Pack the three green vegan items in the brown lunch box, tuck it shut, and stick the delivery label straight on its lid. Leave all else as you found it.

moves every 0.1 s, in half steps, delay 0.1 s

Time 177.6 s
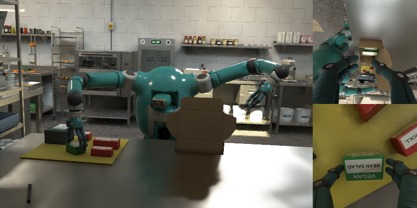C510 R403618606500600500575500433097t500442646i512556647m488556647e393545678 L628567646438578504493500400030t500524646i512477647m488477647e651519717

Rt500502500i500495500m500495500
Rt500503500i500495500m500495500
Rt500504500i500495500m500495500
Rt500504500i500495500m500495500
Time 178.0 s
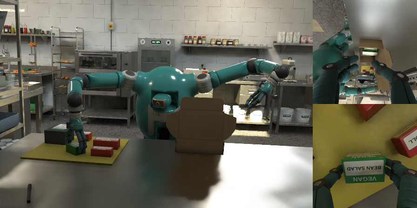C510 R403619606500600500574500433088t500445646i512550647m488550647e393546678 L628567646438578504493500400030t500524646i512477647m488477647e651519717

Rt500504500i500495500m500495500
R500500500t500504500i500495500m500495500
Rt500501500i500499500m500499500
Rt500505500i500496500m500497500
R500498500t500510500i500493500m500494500
R500476500t500511500i500492500m500493500
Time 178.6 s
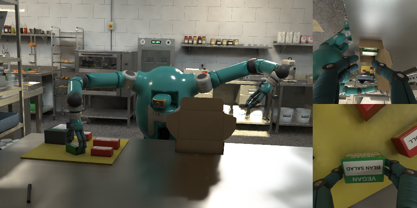C510 R403619606500600500574500433081t500448645i512546647m488547647e393546678 L628567646438578504493500400030t500524646i512477647m488477647e651519717

R502450499t500512500i500490500m500490500
R508422504500502500500
R520406510
R537408520500506500500
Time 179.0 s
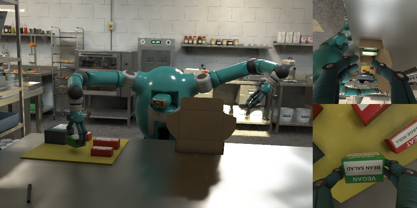C510 R404607607500600500574500433078t500449645i512545647m488545647e392542679 L628567646438578504493500400030t500524646i512477647m488477647e651519717

R560422531500512500500e495460516
R575448542500516500500e495470514
R586470546502516499500e499476508
R593488549502516499500
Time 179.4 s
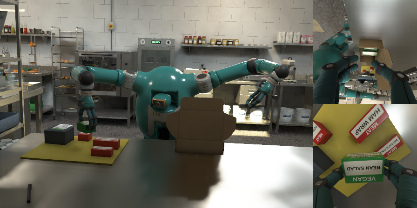C510 R418592614500600499568500426078t500449645i512545647m488545647e391534683 L628567646438578504493500400030t500524646i512477647m488477647e651518717

R595496549500518500500
R597500551500518500500
R594500550502518499500
R594498550502518499500
